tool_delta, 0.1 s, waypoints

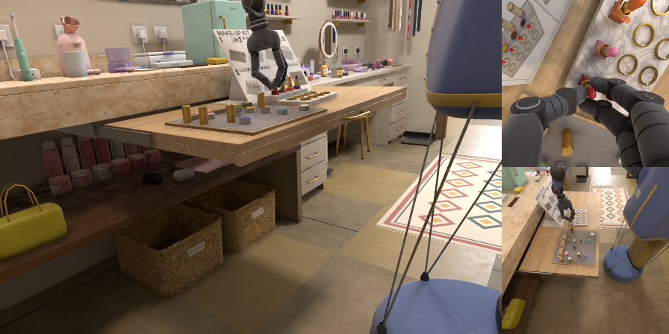R 68 98 1220, 18 98 -1, 96 -18 -21, 0, tips 0 -8 175, 15 15 178, -15 1 174. Base. Camera 987, -2 31 95, 100 7 0

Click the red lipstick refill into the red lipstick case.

R501502491499500500500t500523487i500477490m500490494 B500500501
